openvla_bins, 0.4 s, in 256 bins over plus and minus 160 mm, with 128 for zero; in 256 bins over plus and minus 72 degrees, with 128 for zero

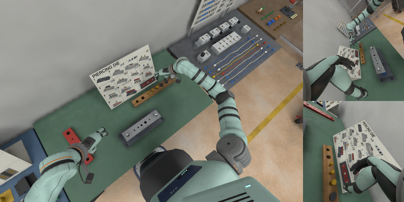R 64 -147 942, -8 36 93, -97 -26 1, 35, tips 13 16 104, 20 63 105, 5 63 105. L -210 168 574, -9 36 93, -42 83 -36, 67, tips 13 0 104, 20 -79 105, 5 -79 105. Base. Camera 1844, 8 -36 -93

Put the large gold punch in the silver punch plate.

120 140 164 128 127 126 110 128 128 128 128 128 128 128 128 128 109 138 116 131 118 101 211 128 128 128 128 128 128 128 128 128 128 128 128
